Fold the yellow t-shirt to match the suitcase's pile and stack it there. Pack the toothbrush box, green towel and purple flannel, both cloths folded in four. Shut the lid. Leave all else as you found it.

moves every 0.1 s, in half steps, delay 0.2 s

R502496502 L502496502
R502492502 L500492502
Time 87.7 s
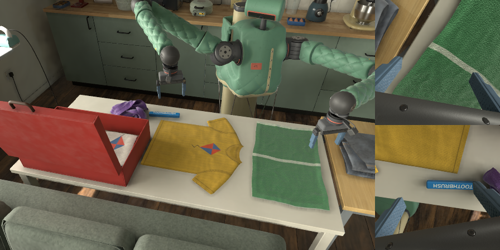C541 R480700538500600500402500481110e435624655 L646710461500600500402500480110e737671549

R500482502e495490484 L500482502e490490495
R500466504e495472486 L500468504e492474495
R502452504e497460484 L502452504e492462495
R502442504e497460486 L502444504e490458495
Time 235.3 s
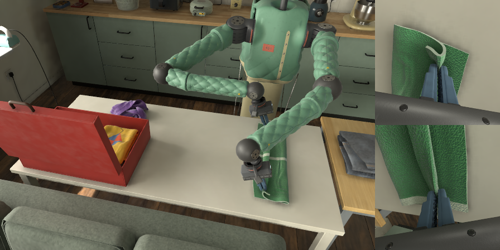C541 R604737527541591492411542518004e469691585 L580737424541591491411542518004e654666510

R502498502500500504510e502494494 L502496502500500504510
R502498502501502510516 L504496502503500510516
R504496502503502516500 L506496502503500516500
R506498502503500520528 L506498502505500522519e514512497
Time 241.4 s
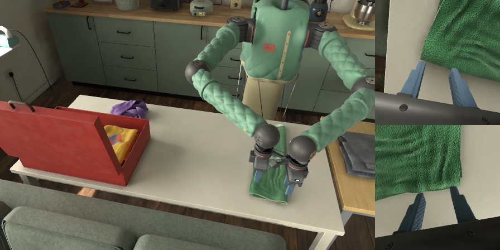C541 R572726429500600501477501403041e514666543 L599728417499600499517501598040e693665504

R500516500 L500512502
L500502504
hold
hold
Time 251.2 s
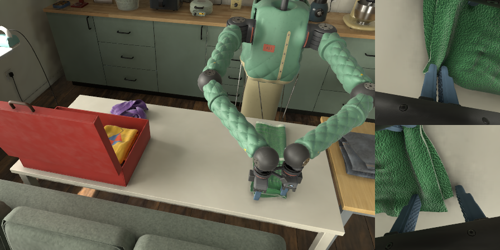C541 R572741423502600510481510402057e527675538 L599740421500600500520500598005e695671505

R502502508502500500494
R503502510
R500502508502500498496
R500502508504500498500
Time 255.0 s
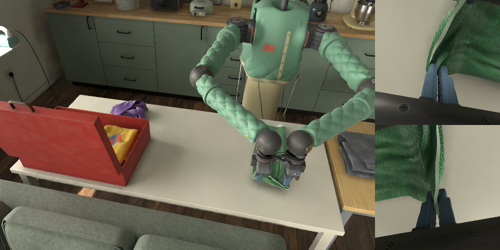C541 R574727432502600508480508402006e518671541 L600726425500600498520502598004e700666505

R508452536488500503500e477488511 L510454535494500502500
R510456539490500501500 L510454539494500500500
R509458544490500501500 L511460543496500500500
R509460544490500503500 L509462546496500500500
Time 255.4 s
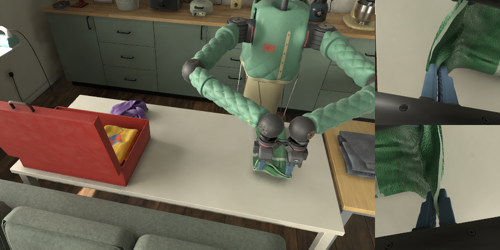C541 R575717438500600498480498402006e509665546 L601717431499600494520506598004e707660505

R511466547488500503500 L513466547494500502500
R513470549490500503500 L513470551494500502500e526490504
R513472553490500501500 L513472553494500502500
R513474553492500500500e477494515 L513474553492500500500
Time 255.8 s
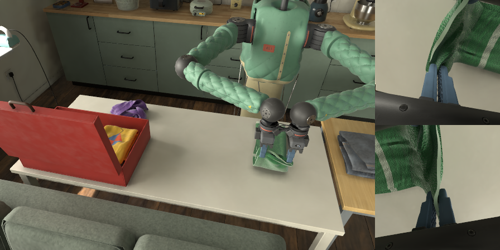C541 R577710447498600490480490402006e500663551 L604710440498599490520510597004e715657506

R511476555492500500500 L513476553492500500500
R513478553492500502500 L513480553492500500500
R513482555492500502500 L516482557492500502500
R513482555492500502500 L515484555492500502500
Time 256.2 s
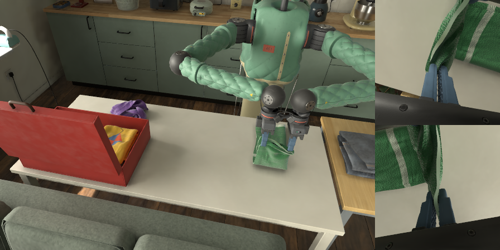C541 R580705458497599484480484403006e493660556 L606705451497599484520516597004e724653508

R513486555494500500500 L515486555494500500500
R513488555494500500500 L514488557494500500500e518498505
R511490555492500502500 L513490555492500502500e522498507
R514492557492500502500 L513494555492500502500e520498507
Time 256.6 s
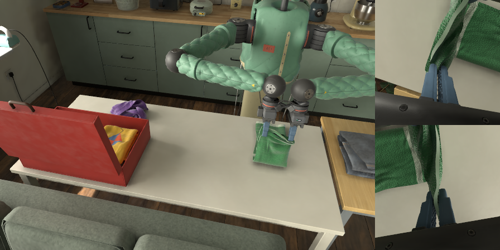C541 R583702469496598479481479404006e488659560 L609702463496598479519521596004e732652510

R514500557492500500500 L516500557492500500500e522510507
R513502555492500500500 L514502557492500500500e516510505
R513506555492500502500 L514508557494500500500e516510505
R511508555492500502500 L513508555494500500500e516510505
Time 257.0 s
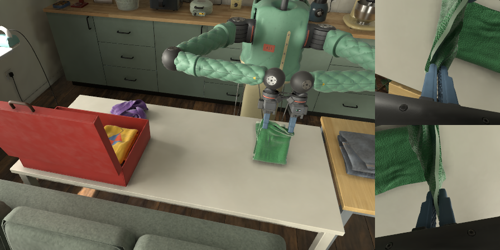C541 R586702481495596473481473406006e483659564 L612702475495596473519528594004e738651512

R513512555492500500500 L513510555492500502500e514514505
R513514555492500500500 L513514553492500502500e514512505
R513516555494500502500 L515518555492500500500
R513518553494500502500 L513518553492500500500
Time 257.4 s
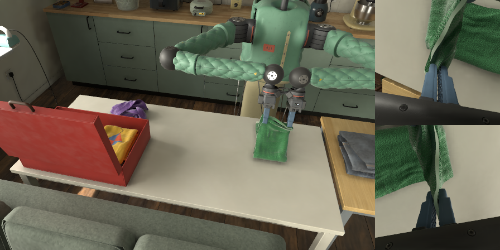C541 R588704493494594468481467407006e480660567 L615704486493594468519533593004e743652514

R511520551492500502500 L513520551492500500500
R511522551492500502500 L513522553492500500500
R511524549494500500500 L513526551494500500500
R513528549494500500500 L513530549496500500500
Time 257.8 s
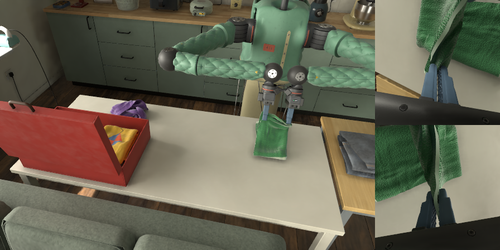C541 R591709503493593463482462409006e478662569 L617709497493592462518538591004e747653515

R511534547e500520502 L513534545
R511538541e502510500 L511538541498500500500e504522502
R508542540498500500500e502528502 L510544539
R508542538 L510544535498500500500
